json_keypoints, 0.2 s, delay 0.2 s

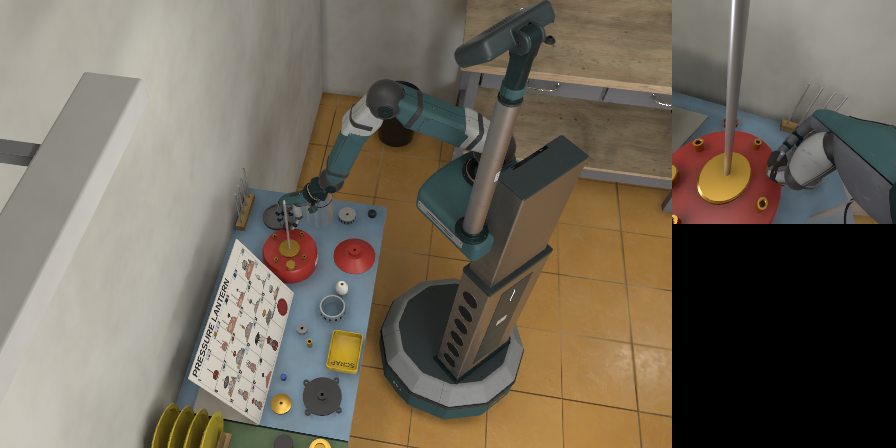R 406 464 110, -15 31 -94, 90 44 0, 11, tips 15 29 124, 16 66 125, 7 45 63. Base. Camera -636 1038 1763, 47 -34 -81, -59 -80 0
{"arm": {"points": [423.9, 427.6, 222.9, 391.8, 457.5, 110.1, 419.7, 471.0, 110.0], "thumb": [15.4, 29.2, 124.2], "index": [15.8, 65.6, 125.2], "middle": [6.7, 44.8, 62.7]}, "base": [0.0, 0.0, 0.000]}

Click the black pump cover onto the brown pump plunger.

{"arm": {"points": [424.0, 427.8, 212.4, 397.0, 460.2, 99.6, 415.0, 468.9, 99.6], "thumb": [16.6, 42.1, 120.2], "index": [16.8, 53.4, 121.1], "middle": [6.7, 44.6, 63.3]}}
